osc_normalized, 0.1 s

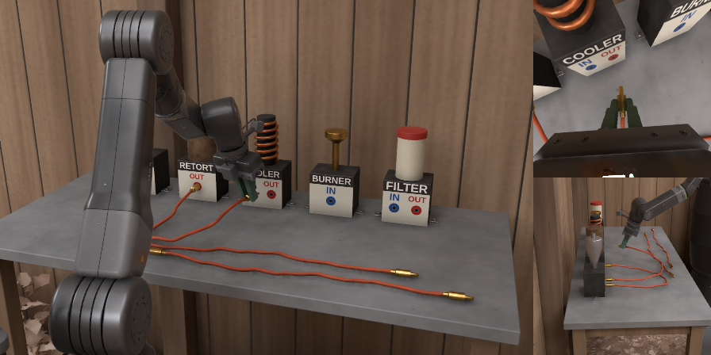R 609 273 73, 37 5 -93, 13 -99 0, 14. Base. Camera -311 -729 589, 66 68 -33, 71 -70 -1

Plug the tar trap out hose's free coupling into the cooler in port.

[0.035, 0.069, -0.029, 0.007, 0.005, 0.113, 0.99, 0.000, 0.000, 0.000]
